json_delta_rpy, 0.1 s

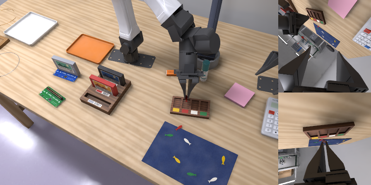R 220 -29 49, 67 19 -72, -27 96 -1, 8. L 179 195 147, 57 -61 -55, 33 79 -53, 75. Camera 683 39 717, -52 -28 -81, -34 94 -10

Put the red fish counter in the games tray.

{"right": {"position": {"x": 0.2, "y": 0.6, "z": -0.5}, "rotation": {"roll": 0.2, "pitch": -0.1, "yaw": 0.0}, "grip": 0.00}}
